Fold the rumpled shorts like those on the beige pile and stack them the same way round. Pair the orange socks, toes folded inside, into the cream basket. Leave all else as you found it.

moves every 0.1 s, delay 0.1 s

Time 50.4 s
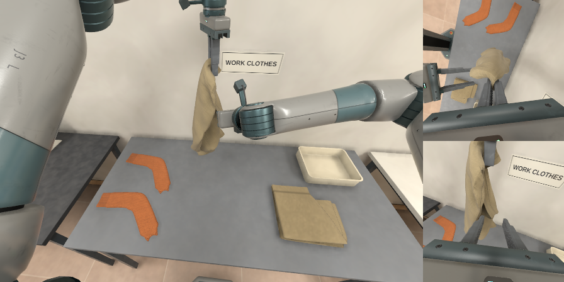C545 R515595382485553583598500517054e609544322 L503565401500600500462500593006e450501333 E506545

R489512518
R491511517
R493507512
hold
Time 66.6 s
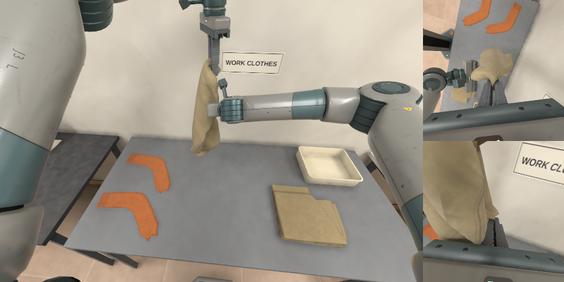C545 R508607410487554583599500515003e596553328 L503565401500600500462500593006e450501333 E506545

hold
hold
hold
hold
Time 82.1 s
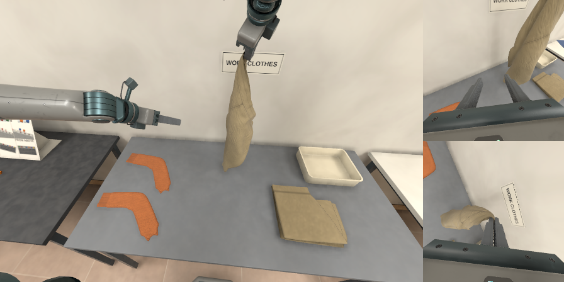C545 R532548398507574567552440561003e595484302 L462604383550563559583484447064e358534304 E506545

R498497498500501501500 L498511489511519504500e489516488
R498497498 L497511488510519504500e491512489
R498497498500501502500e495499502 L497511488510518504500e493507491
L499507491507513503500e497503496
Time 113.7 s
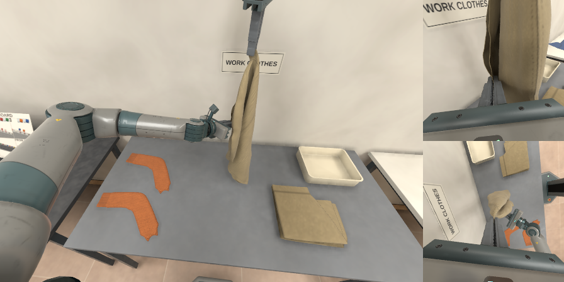C545 R533546396501599514453513413003e573488311 L526624404561542567574500433004e406572339 E506545

hold
hold
hold
R502500498501493499500 L499496499501500502500
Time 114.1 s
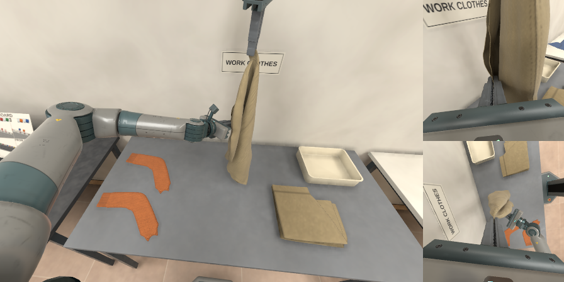C545 R533546396501599514453513413003e573488311 L526624404561542567574500433004e406572339 E506545

R503502498503486498500 L496493498501501503500
R504502498504481496500 L494492498501501504500
R505501497504479496500 L493493499500501505500
R505499497504478495500 L492494499500501505500
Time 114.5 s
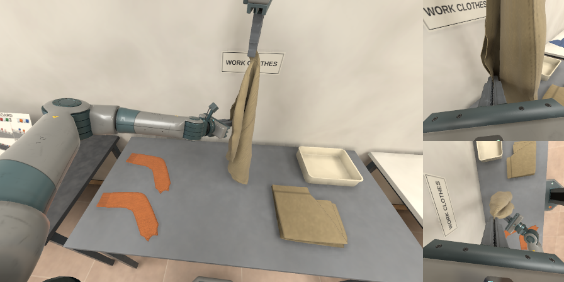C545 R534547396502599517468517407003e576487310 L525622404560543567574503432004e405569339 E506545

R506499498503479496500 L491494499500501506500e501478503
R506499498503479495500 L490495499501501506500e499477502
R507500498503479495500 L490493499501501506500e501479502
R507500497504479495500 L489493499501501507500
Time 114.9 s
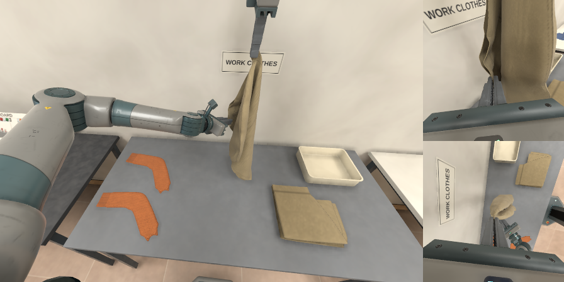C545 R536547396502598521494521403003e580487309 L522620405558547567572508432004e405562340 E506545

R507500497504479494500 L488493499500501507500
R508500497504479494500 L487492499501502508500
R509500498504479494500 L486492499501502508500
R509501498503479494500e512503498 L486492499501502508500
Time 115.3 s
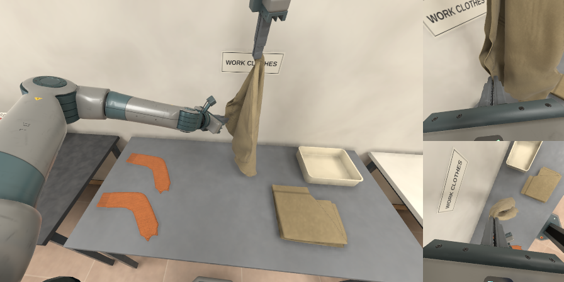C545 R538548395503596527520525405003e586487308 L517619405555551566570515430004e403555340 E506545

R510502497503479493500e511502498 L486491499500501508500
R510502497504479493500e512502498 L485490499500501508500
R511502497504480493500 L484489499501501509500
R511503497504480493500 L484488499501502509500
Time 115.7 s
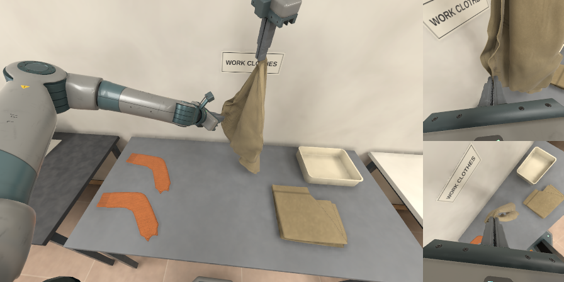C545 R541549395503595531545526415003e591487306 L512616405551556566567522429004e402546339 E506545

R511504497503480492500 L483487498501502509500
R512505498503480492500 L482487499501502509500e501467495
R511506498503480492500 L482486499501502509500e503467495
R512506498504480491500 L482485499501502509500
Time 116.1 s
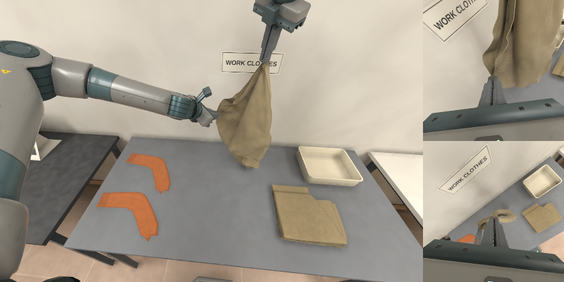C545 R545551395504593536567524430003e596488305 L506612405546560565563530428004e401536338 E506545

R512507498504480491500 L482484499501501510500
R512508497504480491500 L482483499501501510500
R511508498503480491500 L483482498501501510500e501475493
R511509498503480490500 L483482498501502509500e498482493
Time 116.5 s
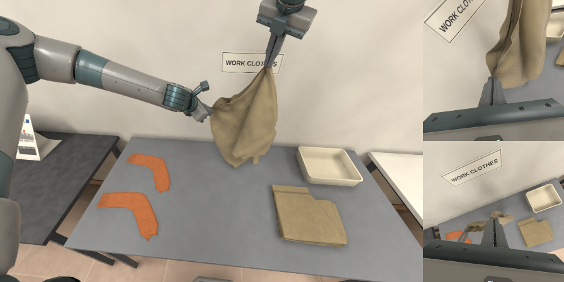C545 R549554395504591541584519449003e602490303 L500607406540564565558538427004e402525335 E506545

R510510499503480490500 L483482498501502509500e494487493
R508511498503481490500 L483481498501502509500e494489493
R508511498503481490500 L484480498501502510500e496486493
R507511498504481490500 L485480498501502510500e498488494
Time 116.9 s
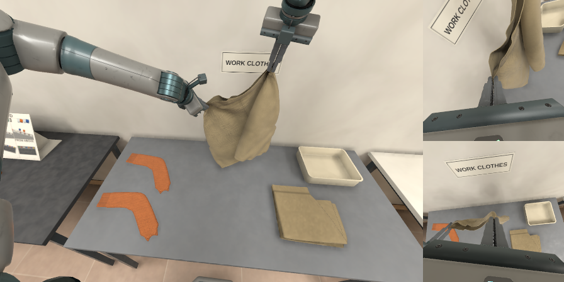C545 R553558395505589545595510471003e607492302 L494601405535567565551545427004e399519332 E506545

R507511498504481490500 L487479498501502509500e498490495
R507511498503481489500 L488480498501501509500e499489495
R506511499503481489500 L489480498501501509500
R505511499503482488500e504505501 L489481498501501509500
